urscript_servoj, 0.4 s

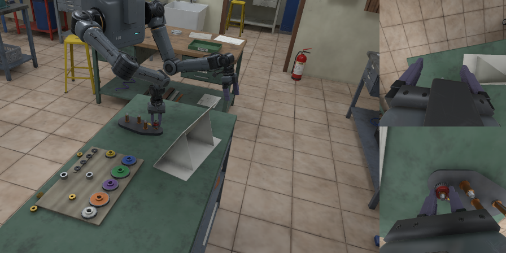R joints 73 9 -117 98 -62 -21 38, 324 -20 64, 0 0 -100, -65 -76 0, 31. L joints 24 0 11 92 -7 -96 -3, 609 310 226, 34 0 -94, 0 -100 0, 94. Torso joints 611. Base. Camera 1354 -1165 1031, -48 69 -54, 79 61 8
servoj([1.2673, 0.1611, -2.0446, 1.7076, -1.0871, -0.3648, 0.6679]) # right
rq_move(170) # right
servoj([0.4107, 0.0015, 0.1856, 1.6092, -0.1232, -1.6718, -0.0608]) # left
rq_move(0) # left
set_torso([0.611])
set_base([0.000, 0.000, 0.0000])

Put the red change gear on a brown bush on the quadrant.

servoj([1.2495, 0.1561, -2.0543, 1.6810, -1.0691, -0.3713, 0.6464]) # right
rq_move(255) # right
set_base([0.000, 0.000, 0.0002])
